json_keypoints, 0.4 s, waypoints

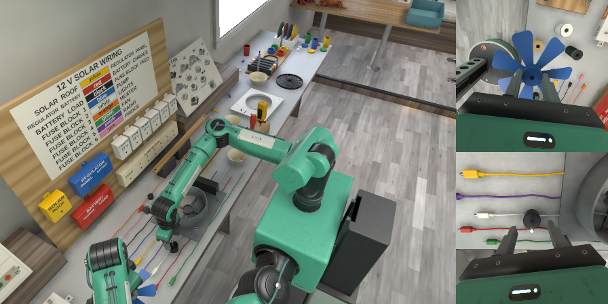R 488 140 69, -1 0 -100, 19 -98 0, 58. L 415 412 272, -1 0 -100, 100 0 -1, 36. Base. Camera 14 584 1160, 33 -63 -70, -88 -47 1
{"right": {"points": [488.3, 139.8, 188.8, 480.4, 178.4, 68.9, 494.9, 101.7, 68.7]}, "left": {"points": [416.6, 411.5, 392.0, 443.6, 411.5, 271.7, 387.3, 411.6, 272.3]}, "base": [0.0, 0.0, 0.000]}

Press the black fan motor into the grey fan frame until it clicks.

{"right": {"points": [487.0, 140.1, 145.0, 479.1, 178.8, 25.2, 493.7, 102.2, 24.9]}, "left": {"points": [416.3, 411.4, 392.3, 438.2, 411.5, 272.1, 392.0, 411.4, 272.5]}}
